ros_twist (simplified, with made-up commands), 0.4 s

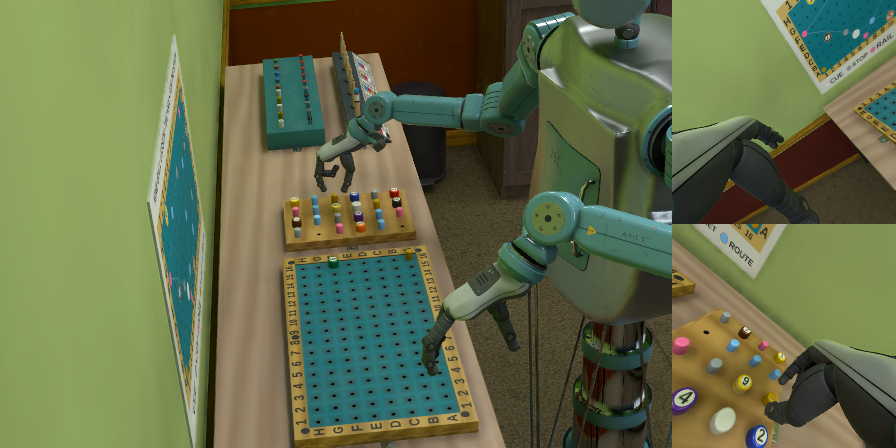R 370 -653 62, 6 -2 -100, 94 -33 6, 18, tips 15 24 125, 15 70 126, 6 43 74. L 416 344 328, 0 0 -100, -100 0 0, 96, tips 15 12 123, 21 -106 124, 4 -106 125. Base. Camera 815 1382 1189, -18 -84 -51, -97 25 -6

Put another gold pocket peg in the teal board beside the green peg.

right_twist: {linear: {x: 0.001, y: -0.001, z: -0.049}, angular: {x: 0.00, y: 0.00, z: 0.00}}
right_gripper: {position: 0.003}
right_thumb: {thumb_x: 0.000, thumb_y: 0.024, thumb_z: -0.002}
right_index: {index_x: 0.000, index_y: -0.031, index_z: -0.002}
right_middle: {middle_x: 0.000, middle_y: 0.000, middle_z: 0.000}
left_twist: {linear: {x: 0.000, y: 0.000, z: 0.000}, angular: {x: 0.00, y: 0.00, z: 0.00}}
left_gripper: {position: 0.096}
left_thumb: {thumb_x: 0.000, thumb_y: 0.000, thumb_z: 0.000}
left_index: {index_x: 0.000, index_y: 0.000, index_z: 0.000}
left_middle: {middle_x: 0.000, middle_y: 0.000, middle_z: 0.000}
cmd_vel: {linear: {x: 0.000, y: 0.000}, angular: {z: 0.000}}
